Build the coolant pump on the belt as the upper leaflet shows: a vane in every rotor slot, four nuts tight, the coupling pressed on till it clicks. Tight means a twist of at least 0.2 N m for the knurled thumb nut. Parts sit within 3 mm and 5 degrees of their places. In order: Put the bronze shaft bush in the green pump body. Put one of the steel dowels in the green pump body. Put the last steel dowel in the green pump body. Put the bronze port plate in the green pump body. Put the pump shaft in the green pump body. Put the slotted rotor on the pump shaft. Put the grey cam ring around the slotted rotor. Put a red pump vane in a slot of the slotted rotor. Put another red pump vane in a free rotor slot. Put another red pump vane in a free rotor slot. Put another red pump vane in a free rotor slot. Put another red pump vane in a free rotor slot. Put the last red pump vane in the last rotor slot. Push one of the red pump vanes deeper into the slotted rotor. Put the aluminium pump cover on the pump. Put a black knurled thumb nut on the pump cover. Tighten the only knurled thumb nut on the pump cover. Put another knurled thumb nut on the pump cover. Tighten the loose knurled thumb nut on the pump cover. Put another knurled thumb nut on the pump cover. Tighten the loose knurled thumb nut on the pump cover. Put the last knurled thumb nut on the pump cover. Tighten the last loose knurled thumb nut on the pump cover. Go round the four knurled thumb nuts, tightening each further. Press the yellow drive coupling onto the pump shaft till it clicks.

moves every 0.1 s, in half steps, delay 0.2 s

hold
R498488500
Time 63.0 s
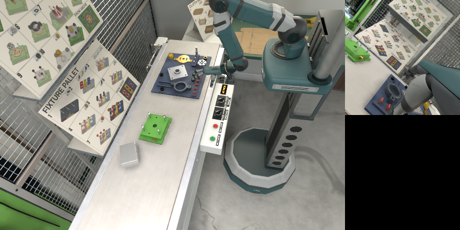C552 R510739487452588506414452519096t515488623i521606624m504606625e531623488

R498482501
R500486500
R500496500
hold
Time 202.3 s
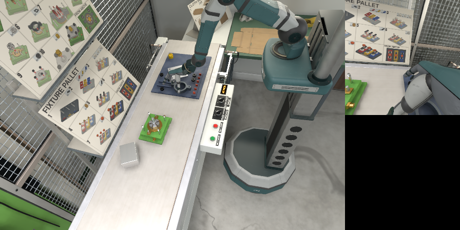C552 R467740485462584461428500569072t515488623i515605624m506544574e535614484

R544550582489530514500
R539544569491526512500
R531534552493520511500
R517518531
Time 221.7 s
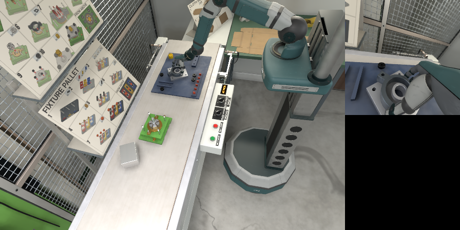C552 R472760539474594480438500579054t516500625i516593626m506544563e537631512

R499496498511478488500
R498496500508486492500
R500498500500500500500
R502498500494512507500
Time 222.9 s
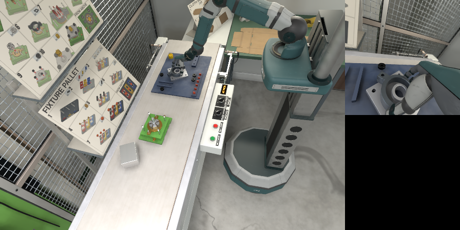C552 R471760539469593479443500582054t515500625i516593626m506545563e537631513

R500498500500500500500
R500498498
hold
R500494498
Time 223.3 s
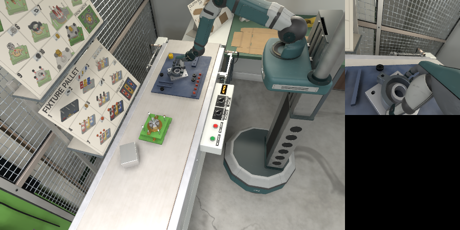C552 R472760539466591478446500584054t515500625i516593626m506545563e537631513

R500480500
R500462498
R498448491500498500500t504543496i502456494
R495436476500496500500
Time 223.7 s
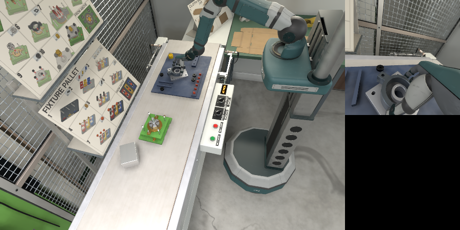C552 R472757539466591478445500584054t515500625i516593626m506545563e538628512

R486424456500492500500
R480416436500488500500
R477416423500484500500
R474418418500484500500
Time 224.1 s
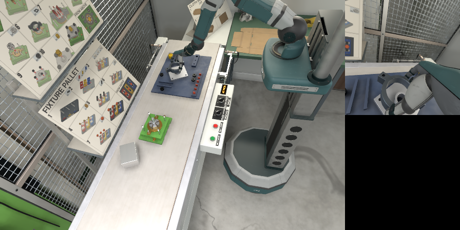C552 R470745533467591476442500581054t516500625i513593626m506545563e540620508

R471424413500482500500
R470436407500482500500
R468452398500480500500
R466468391500480500500
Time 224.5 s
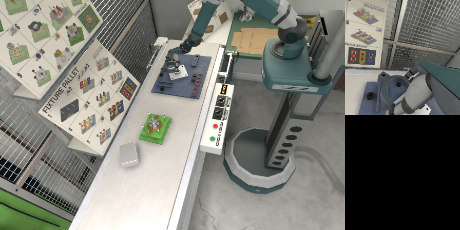C552 R464728514471592473431500573054t516500625i513593626m506545563e544605495

R467482387498478500500
R467492387498478500500t501543495
R465496387500478502500
R465496387500478502500
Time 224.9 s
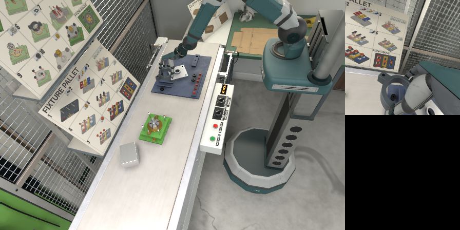C552 R458724494475592469422501563054t516500625i513593626m506545563e544603487

R465496385500480502500
R467496386498480500500
R467496387500480500500
R467494387500480502500
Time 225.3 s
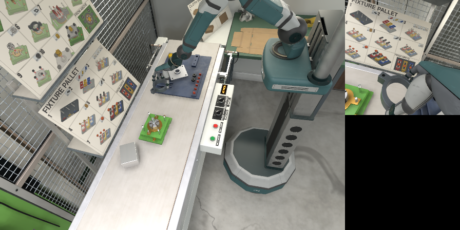C552 R450724469481592465413500549054t515500625i513593626m506545563e540606475

R466494389500482502500
R468498390500482500500
R470514392500482500500
R473534405500486502500
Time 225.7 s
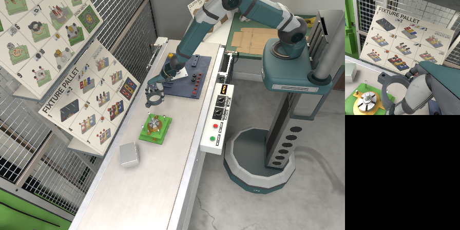C552 R444724449485592463407500538054t515500625i513593626m506545563e537610468

R482566436500490502500
R491586467
R498584489t501543495i505456494
R500562498
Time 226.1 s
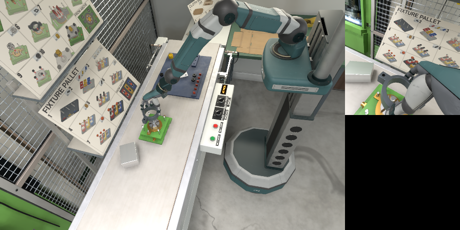C552 R439737431489592462404500529054t515500625i513593626m506545563e531624458

R501530502
R503506503
R503496505
hold
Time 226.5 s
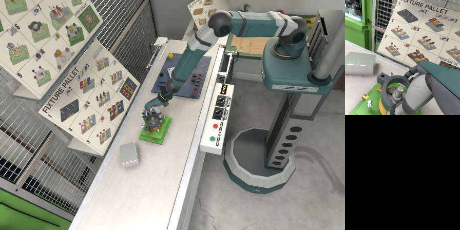C552 R439746431489591461404500529054t513500625i515593626m506545563e528631457

hold
R500498500500500500500
R500504500
R500510500t505543496
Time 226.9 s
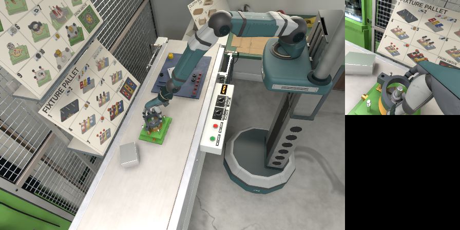C552 R439746431488591461404500529054t513500625i515593626m506545563e528631457

R501510502
R500504502
R500502502
R502502500
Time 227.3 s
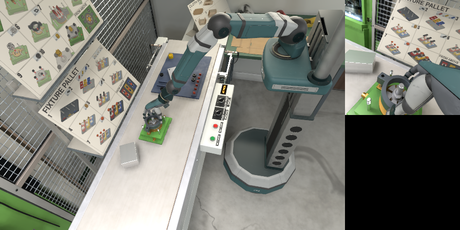C552 R439749431489591461404500529054t514500625i515593626m506545563e528633457

R502500500
hold
hold
hold
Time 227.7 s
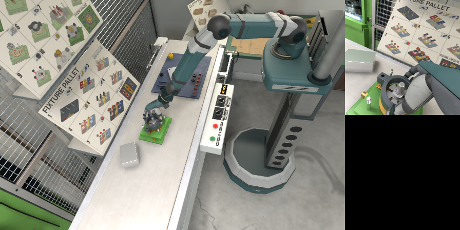C552 R439750431489591461404500529054t514500625i515593626m506545563e527634457

R501502502
R502508500
R502510500
R500508500t505543495
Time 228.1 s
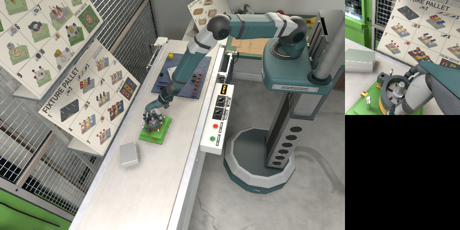C552 R439751431489591461404500529054t514500625i515593626m506545563e527635457

R501510502
R501508502
hold
R500498500
